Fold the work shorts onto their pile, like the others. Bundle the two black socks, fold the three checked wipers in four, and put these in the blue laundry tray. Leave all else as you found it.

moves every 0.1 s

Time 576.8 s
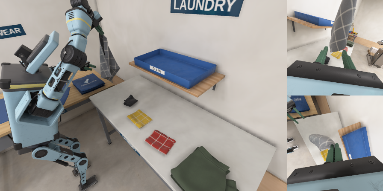C536 R433553506527585545574451547002e411560427 L388625533592507461461500408045e266647569

hold
hold
hold
hold
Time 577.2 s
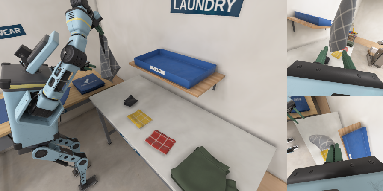C536 R433553506527585545574451547002e411560427 L388625533592507461461500408045e266647569

hold
hold
hold
hold
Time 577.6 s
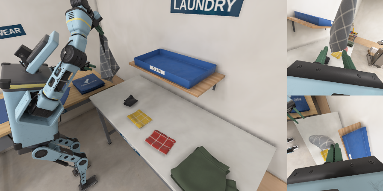C536 R433553506527585545574451547002e411560427 L388625533592507461461500408045e266647569

hold
hold
hold
hold
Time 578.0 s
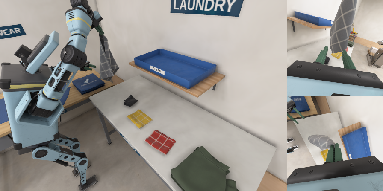C536 R433553506527585545574451547002e411560427 L388625533592507461461500408045e266647569

hold
hold
hold
hold
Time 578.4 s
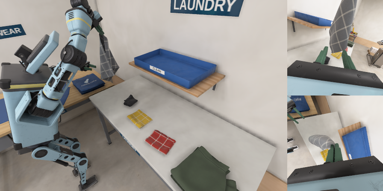C536 R433553506527585545574451547002e411560427 L388625533592507461461500408045e266647569

hold
hold
hold
hold
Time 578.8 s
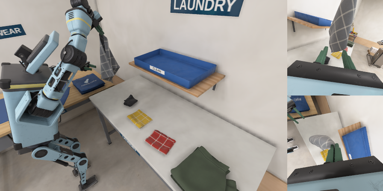C536 R433553506527585545574451547002e411560427 L388625533592507461461500408045e266647569

hold
hold
hold
hold
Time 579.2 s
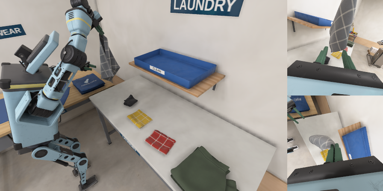C536 R433553506527585545574451547002e411560427 L388625533592507461461500408045e266647569

hold
hold
hold
hold
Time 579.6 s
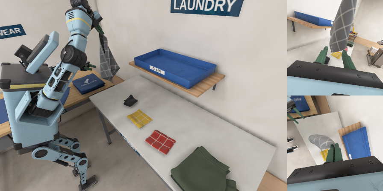C536 R433553506527585545574451547002e411560427 L388625533592507461461500408045e266647569

hold
hold
hold
hold
R500509494499506504500 L498504498500499500500
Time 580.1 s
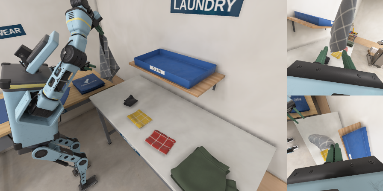C536 R433553506527585545574452546002e411560427 L388625533592507461461500408045e266647569

R500517487498512508500 L496509495
R500520484498513509500 L496511494500499499500
R500520485498513509500 L496510494500498499500
R500519486498513510500 L496510495500498499500
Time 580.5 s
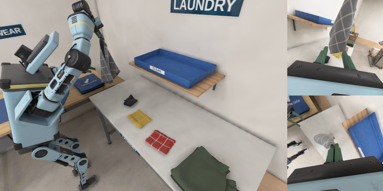C536 R433561500525589539586462533002e418564422 L386630531593506463463500407045e263648568

R499518487498513510500e509503488 L496509495
R499517488497514510500e505500488 L497509494500499499500
R499515488498514510500e505500489 L497509494499498499500
R498514490498513510500e504501490 L497509494499498499500
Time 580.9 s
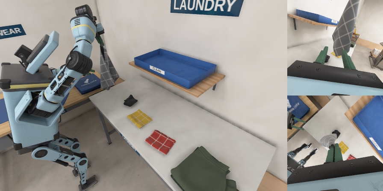C536 R433569494518593531597478512002e421565417 L385634529594504466466500406045e261651566

R498513492498513509500e503500493 L497508495500498499500
R498511494498513509500e503502498 L497508495
R498509496498514508500 L498508496500499499500
R498508497498515507500 L499509496
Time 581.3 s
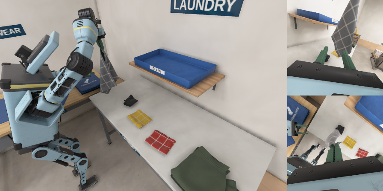C536 R432574491512596525599490491002e422566415 L384638527594503467467500405045e260655564

R498507498499515505500 L499508495500499500500
R498507498499515504500 L498508494
R499507498499516504500 L498508494500499500500
R499506498499516504500 L499508495500498500500
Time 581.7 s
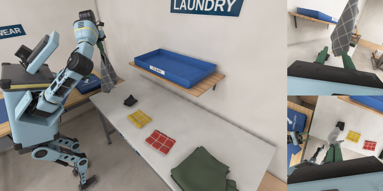C536 R431577490511597521595496468002e422567415 L383641524595503469469501405045e259660561

R498506499499516504500 L500509495
R498506499499516504500 L499508495
R499506499499515504500 L499508494500499500500
R499505498499515505500 L500508494
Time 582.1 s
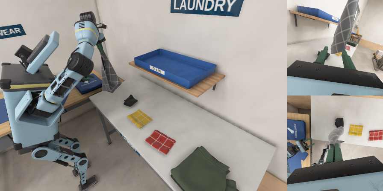C536 R430580490510598518585501447002e423567415 L383645522595503470470500404045e259665558

R499505498499516505500 L500508494500499500500
R499504499499516504500 L500507495
R498505500498516504500 L500506495500499500500
R498504499498516504500 L500507495
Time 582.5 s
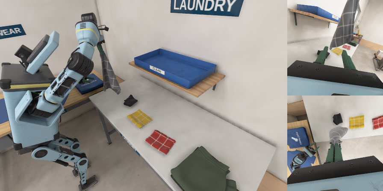C536 R429582490507599513569505427002e422567416 L383648519596503472472501404045e259669555

R499503499499516504500 L500507495500499500500
R499502499499515504500 L500506496
R499503499499515504500 L500505496500499500500
R499503500499516504500 L500505496
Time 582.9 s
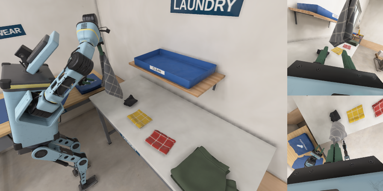C536 R429583489504599511549507413002e422567417 L383651517596503473473500404045e259673551

R499502500499516504500 L500505496500499500500
R499501500499516504500 L501504496500499500500
R499501500499516503500 L501504496
R500501500500516502500 L500504496
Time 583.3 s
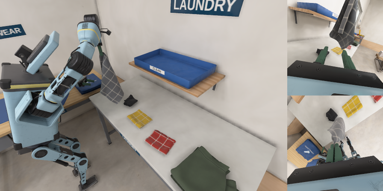C536 R429584489502600509526508404002e422566418 L383653516596503474474500403045e259676549

R499501501500516501500 L500504497500499500500
R499501501500516501500 L500503497
R499501501500516502500 L500503497
R499501501500517502500 L501503497
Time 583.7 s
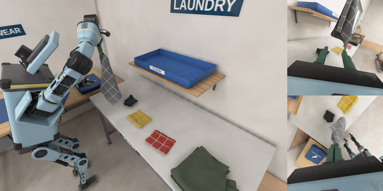C536 R428584489502600509501509400002e421566417 L383654514597503475475500403045e259678546

R499501502499517501500 L501503497500499500500
R499501502499516501500 L500503497
R499500502500516501500e496495500 L500503497
R499500502500516501500 L501503497
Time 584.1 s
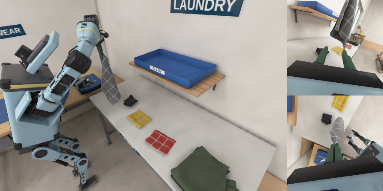C536 R428584490502600507479508402002e420564418 L383656513597503476476500403045e259680544

R499500502500516502500 L501502497
R499501503500516502500 L501503497500499500500
R498500503500516501500 L501502498
R498500503500517501500 L500501498
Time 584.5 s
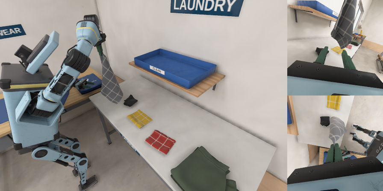C536 R427585492502600507453507412002e418563419 L383657512597503476476501403045e260681542

R498501503500517501500 L500502498
R499501503500516502500 L501502498
R499500503500516502500 L501501498500499500500
R499500503500516501500 L501501498
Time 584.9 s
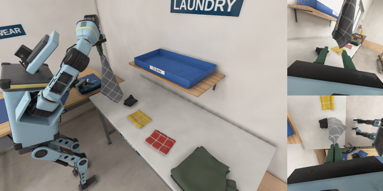C536 R427585493502600506432506427002e417562420 L384657511597503477477500403045e260683540

R498500503499515501500
R499499503500509501500 L501500499
R500500502500503500500
hold
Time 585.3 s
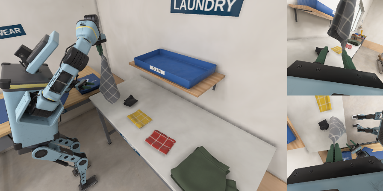C536 R426585494502600506424505435002e416562421 L384657511597503477477500403045e260683540

R500500499
hold
hold
hold
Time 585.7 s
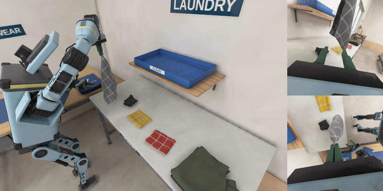C536 R426585494502600506425505435002e416562421 L384657511597503477477500403045e260683540

hold
hold
hold
hold
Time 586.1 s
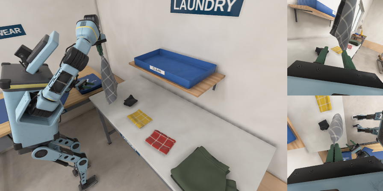C536 R426585494502600506425505434002e416562421 L384657511597503477477500403045e260683540

hold
hold
hold
hold
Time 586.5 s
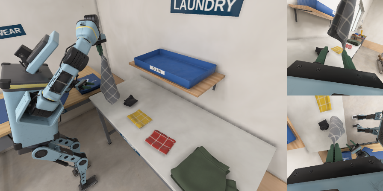C536 R426585494502600506425505434002e416562421 L384657511597503477477500403045e260683540

hold
hold
hold
hold
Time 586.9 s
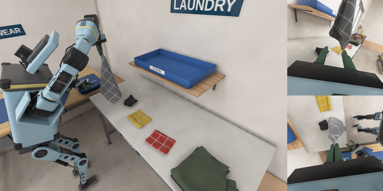C536 R426585494502600506425505434002e416562421 L384657511597503477477500403045e260683540

hold
hold
hold
hold
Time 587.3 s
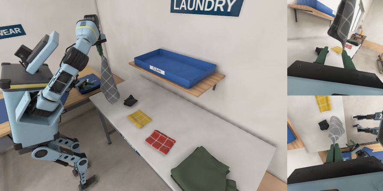C536 R426585494502600506425505434002e416562421 L384657511597503477477500403045e260683540

hold
hold
hold
hold
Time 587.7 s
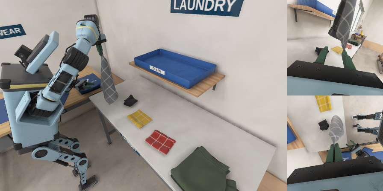C536 R426585494502600506425505434002e416562421 L384657511597503477477500403045e260683540

hold
hold
hold
hold
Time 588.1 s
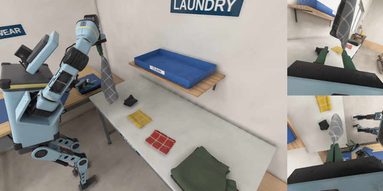C536 R426585494502600506425505434002e416562421 L384657511597503477477500403045e260683540

hold
hold
hold
hold
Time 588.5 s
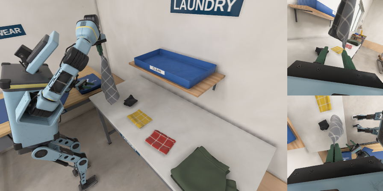C536 R426585494502600506425505434002e416562421 L384657511597503477477500403045e260683540

hold
hold
hold
hold
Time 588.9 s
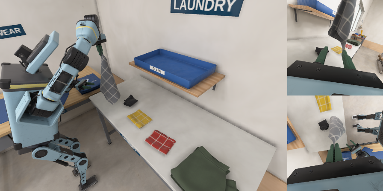C536 R426585494502600506425505434002e416562421 L384657511597503477477500403045e260683540

hold
hold
hold
hold
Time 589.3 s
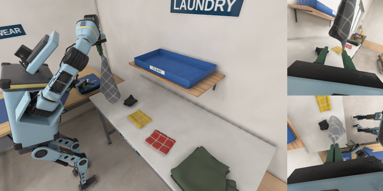C536 R426585494502600506425505434002e416562421 L384657511597503477477500403045e260683540

hold
hold
hold
hold
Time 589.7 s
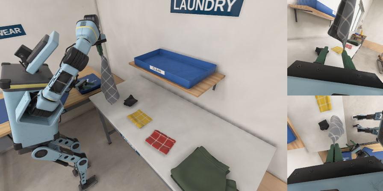C536 R426585494502600506425505434002e416562421 L384657511597503477477500403045e260683540

hold
hold
hold
hold
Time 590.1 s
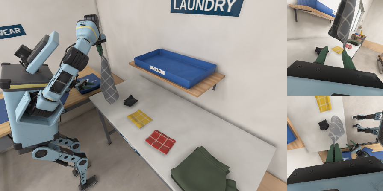C536 R426585494502600506425505434002e416562421 L384657511597503477477500403045e260683540

hold
hold
hold
hold
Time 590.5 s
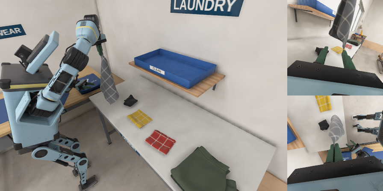C536 R426585494502600506425505434002e416562421 L384657511597503477477500403045e260683540

hold
hold
hold
hold
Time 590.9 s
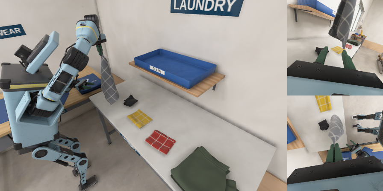C536 R426585494502600506425505434002e416562421 L384657511597503477477500403045e260683540

hold
hold
hold
hold
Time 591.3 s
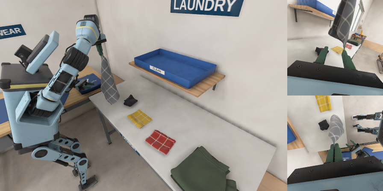C536 R426585494502600506425505434002e416562421 L384657511597503477477500403045e260683540

hold
hold
hold
hold
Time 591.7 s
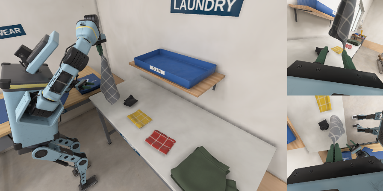C536 R426585494502600506425505434002e416562421 L384657511597503477477500403045e260683540

hold
hold
hold
hold
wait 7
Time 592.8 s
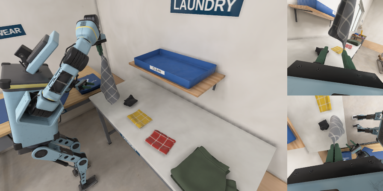C536 R426585494502600506425505434002e416562421 L384657511597503477477500403045e260683540

hold
hold
hold
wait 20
L511500507500504501500
